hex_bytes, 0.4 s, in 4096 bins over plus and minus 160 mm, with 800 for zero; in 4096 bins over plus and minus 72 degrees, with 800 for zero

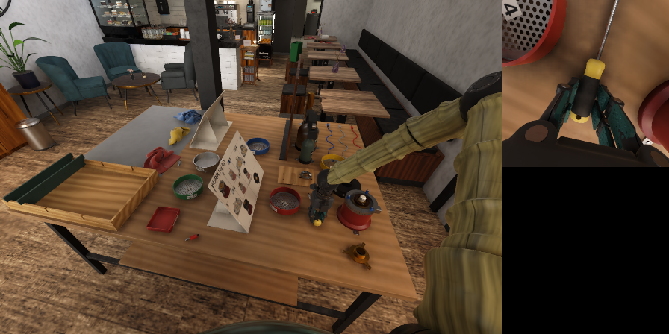R 301 794 592, 0 100 0, 100 0 0, 32. Base. Head -16 40. Camera 818, 0 64 77, 100 0 0

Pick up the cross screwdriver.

7FC806828800800800FFF800800800800800
